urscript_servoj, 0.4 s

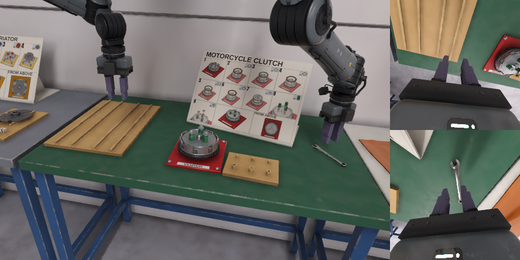R joints -6 2 40 72 -14 -68 120, 276 -475 68, -1 0 -100, 56 -83 -1, 30. L joints 7 51 -65 115 -53 -57 -54, 181 211 177, 0 0 -100, 8 -100 0, 32. Torso joints 756. Base. Camera -579 -187 488, 87 17 -46, 20 -98 3
servoj([-0.1119, 0.0269, 0.6897, 1.2575, -0.2435, -1.1840, 2.0872]) # right
rq_move(174) # right
servoj([0.1254, 0.8896, -1.1322, 2.0012, -0.9279, -0.9944, -0.9495]) # left
rq_move(169) # left
set_torso([0.756])
set_base([0.000, 0.000, 0.0000])

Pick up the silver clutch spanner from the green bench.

servoj([-0.0844, 0.0602, 0.6911, 1.1730, -0.2334, -1.1374, 2.0722]) # right
servoj([0.1256, 0.8889, -1.1319, 2.0001, -0.9299, -0.9940, -0.9484]) # left
